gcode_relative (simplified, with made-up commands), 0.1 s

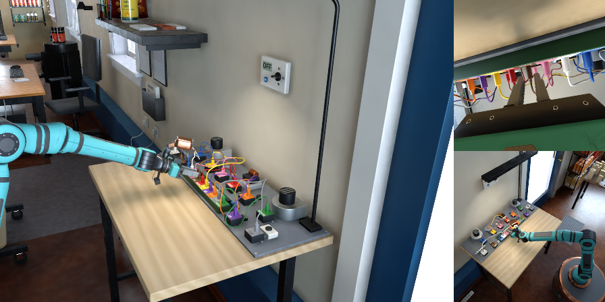R 944 -90 70, 82 -40 -41, 44 90 0, 21. Camera -128 -1201 802, 70 61 -38, 66 -75 2

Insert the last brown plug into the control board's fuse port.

G91 G1 X-7.0 Y0.6 Z9.9 A0.6 B2.2 C0.0 S20.5
